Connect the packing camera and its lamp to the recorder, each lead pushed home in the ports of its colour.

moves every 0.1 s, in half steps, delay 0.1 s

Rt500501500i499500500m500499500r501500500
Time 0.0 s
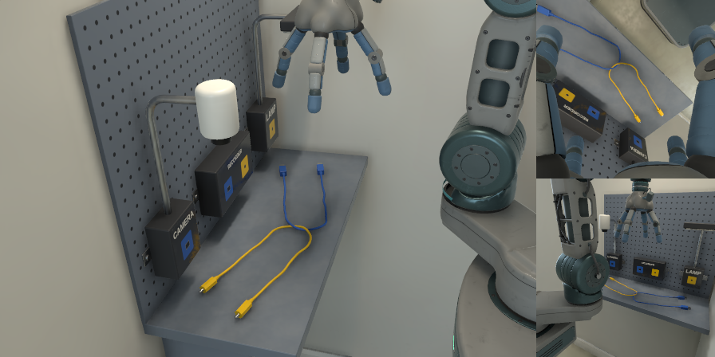C530 R520583474500600500464500407161t500407658i593500658m500593658r407500658e581537440

Rt500508501i498500500m500498500r502500500
Rt500530507i481500506m500481506r519500506
Rt500535506i481500505m500481505r519500505
Rt500535503i481500505m500481505r519500505
Rt500535498i480500503m500480503r520500503
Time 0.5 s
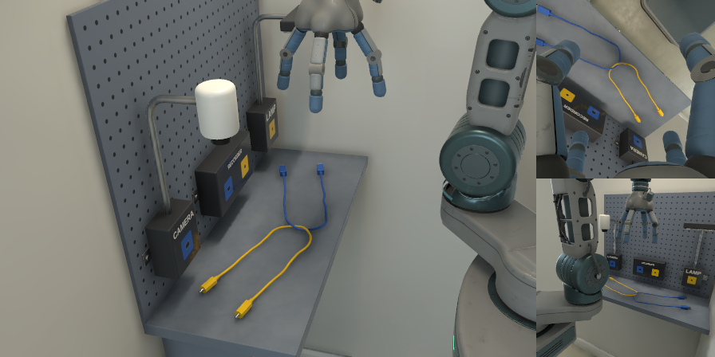C530 R520583474500600500464500407121t500438664i577500662m500577662r423500662e581537440

Rt500532494i480500502m500480502r520500502
Rt500523494i480500501m500480501r520500501
Rt500512496i480500500m500480500r520500500
Ri480500499m500480499r520500499
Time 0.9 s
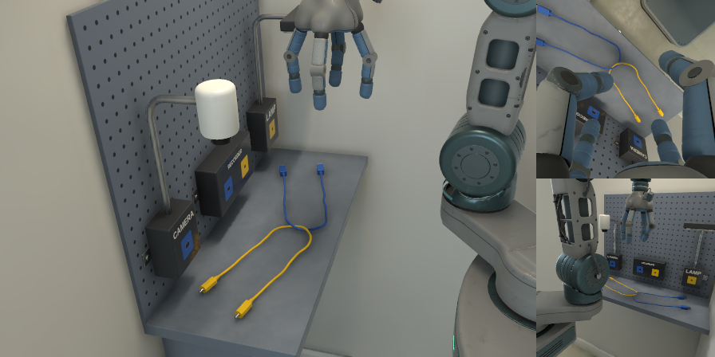C530 R520583474500600500464500407063t500473658i555500665m500555665r445500665e581537440

Ri481500498m500481498r519500498
Ri481500497m500481497r519500497
Ri481500496m500483496r519500496
Ri482500495m500487496r518500495
